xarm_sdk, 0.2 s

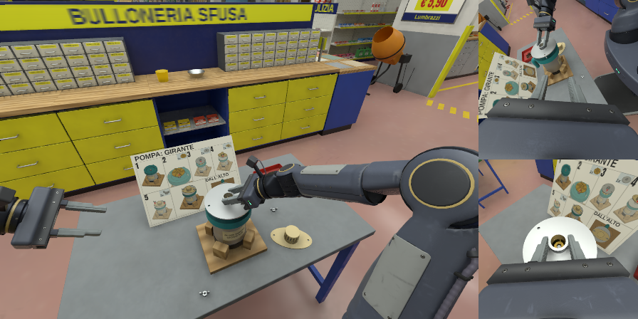R 520 -112 243, 48 66 -58, 81 -59 -1, 38. L 423 210 348, 8 -86 -51, -91 15 -40, 40. Camera 57 -22 739, 78 -20 -60, -26 -97 0
right.set_servo_cartesian([519.6, -111.6, 242.6, -179.4, -54.9, 53.4])
right.set_gripper_position(296)
left.set_servo_cartesian([423.1, 209.8, 348.3, -142.1, -49.7, -129.9])
left.set_gripper_position(311)

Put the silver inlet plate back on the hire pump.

right.set_servo_cartesian([519.4, -112.1, 239.9, -179.5, -54.9, 53.3])
right.set_gripper_position(2)
left.set_servo_cartesian([423.0, 209.7, 348.4, -142.1, -49.7, -129.9])
